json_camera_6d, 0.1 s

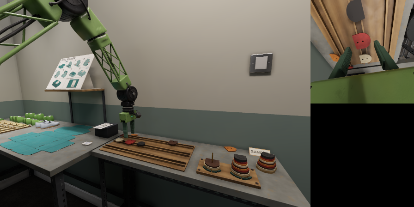R -152 183 819, 2 99 14, -37 14 -92, 62. Base. Camera 357, -2 -99 -14
{"arm": {"position": [-0.152, 0.183, 0.819], "rotation": [0.927, 0.031, -0.374, -0.375, 0.140, -0.917], "gripper": 0.062}, "base": [0.000, 0.000, 0.000]}

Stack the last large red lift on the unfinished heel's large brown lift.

{"arm": {"position": [-0.152, 0.191, 0.820], "rotation": [0.927, 0.033, -0.374, -0.374, 0.140, -0.917], "gripper": 0.062}, "base": [0.000, 0.000, 0.000]}
